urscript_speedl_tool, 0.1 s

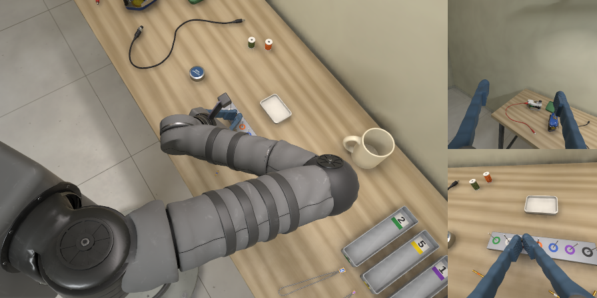R 19 849 459, 50 68 54, 74 -1 -67, 1. L -681 415 732, 45 7 89, 89 5 -45, 124. Camera 1685, -1 92 39, 100 1 0

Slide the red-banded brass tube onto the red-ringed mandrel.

speedl(in_tool([0.000, 0.000, 0.000, 0.00, 0.00, 0.00]), a=5) # right
rq_move(221) # right
speedl(in_tool([0.000, 0.000, 0.000, 0.00, 0.00, 0.00]), a=5) # left
rq_move(0) # left
